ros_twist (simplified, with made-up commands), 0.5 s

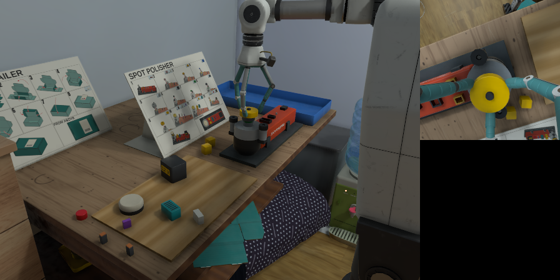R 497 -431 908, 0 0 -100, 75 66 0, 52, tips 0 -33 199, 28 16 199, -28 17 199. Base. Camera -3 468 1297, 53 -73 -44, -81 -59 0

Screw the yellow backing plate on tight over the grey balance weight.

twist: {linear: {x: -0.001, y: -0.002, z: -0.001}, angular: {x: 0.00, y: 0.00, z: 0.97}}
gripper: {position: 0.059}
thumb: {thumb_x: 0.000, thumb_y: -0.030, thumb_z: 0.006}
index: {index_x: 0.036, index_y: 0.019, index_z: 0.008}
middle: {middle_x: -0.034, middle_y: 0.021, middle_z: 0.008}
cmd_vel: {linear: {x: 0.000, y: 0.000}, angular: {z: 0.000}}
